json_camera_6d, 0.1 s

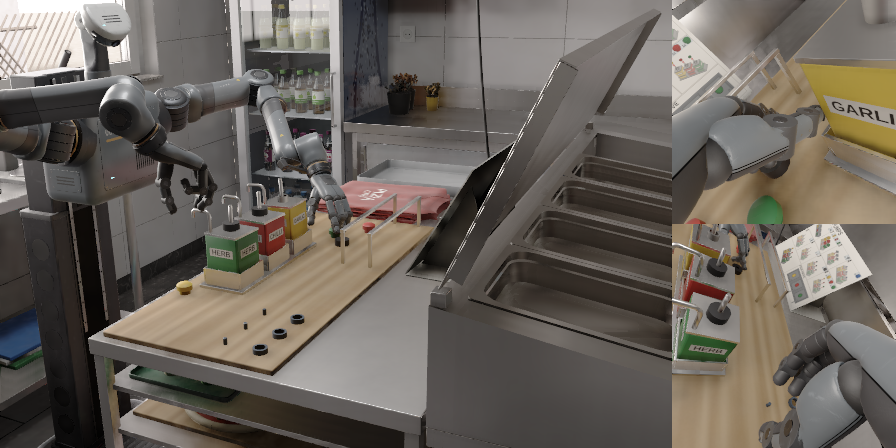R -288 -38 1451, 2 95 31, 88 -17 45, 36, tips 17 21 124, 26 73 125, 6 73 125, -13 40 66. L -28 8 1931, -4 99 16, -56 -15 81, 13, tips 74 -70 98, 31 -122 115, 6 -77 119, -16 -84 120. Base. Camera 649, -2 -95 -31
{"right": {"position": [-0.288, -0.038, 1.451], "rotation": [-0.482, -0.259, 0.837, 0.876, -0.168, 0.453], "gripper": 0.036, "thumb": [0.017, 0.021, 0.124], "index": [0.026, 0.073, 0.125], "middle": [0.006, 0.073, 0.125], "ring": [-0.013, 0.040, 0.066]}, "left": {"position": [-0.028, 0.008, 1.931], "rotation": [-0.825, 0.060, -0.563, -0.565, -0.151, 0.811], "gripper": 0.013, "thumb": [0.074, -0.070, 0.098], "index": [0.031, -0.122, 0.115], "middle": [0.006, -0.077, 0.119], "ring": [-0.016, -0.084, 0.120]}, "base": [0.000, 0.000, 0.000]}

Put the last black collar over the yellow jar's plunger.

{"right": {"position": [-0.288, -0.038, 1.451], "rotation": [-0.482, -0.259, 0.837, 0.876, -0.168, 0.453], "gripper": 0.036, "thumb": [0.017, 0.021, 0.124], "index": [0.026, 0.073, 0.125], "middle": [0.006, 0.073, 0.124], "ring": [-0.013, 0.040, 0.066]}, "left": {"position": [-0.032, 0.010, 1.931], "rotation": [-0.829, 0.060, -0.557, -0.559, -0.154, 0.815], "gripper": 0.066, "thumb": [0.021, 0.011, 0.123], "index": [0.029, -0.106, 0.124], "middle": [0.006, -0.044, 0.080], "ring": [-0.013, -0.040, 0.071]}, "base": [0.000, 0.000, 0.000]}
